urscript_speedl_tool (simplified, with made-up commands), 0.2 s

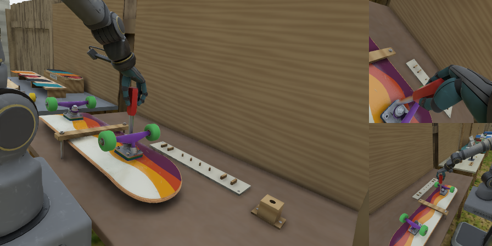R -140 143 651, 0 100 -1, 59 1 81, 22, tips 12 21 104, 17 56 105, 3 56 105. Base. Camera 377, 4 28 96, 99 -14 0

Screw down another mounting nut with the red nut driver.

speedl(in_tool([0.001, -0.008, 0.005, 0.03, 0.02, 2.00]), a=5)
rq_move(232)
set_thumb([0.000, 0.000, 0.000])
set_index([0.000, 0.000, 0.000])
set_middle([0.000, 0.000, 0.000])
set_base([0.000, 0.000, 0.00])
